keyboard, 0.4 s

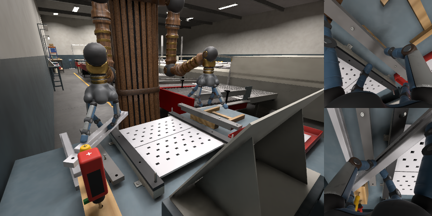R -241 282 578, 0 100 -2, 99 0 -15, 18, tips 0 -19 178, 139 0 163, 0 19 179, -139 0 164. L 268 283 893, 0 100 0, 83 0 56, 54, tips 0 36 179, 144 0 160, 0 -37 179, -140 0 163. Base. Camera 420, 0 33 94, 100 0 0

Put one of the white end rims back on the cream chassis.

R> d45 w82 e15 x15 L> x1
